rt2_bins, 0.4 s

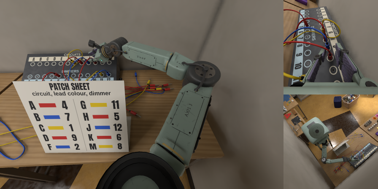R 846 271 990, 46 77 -44, 85 -24 47, 28. Base. Head -2 47. Camera 236 -3 1312, 68 -2 -73, -3 -100 0

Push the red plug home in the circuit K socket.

0 120 117 135 128 128 128 196 128 128 128 128 128
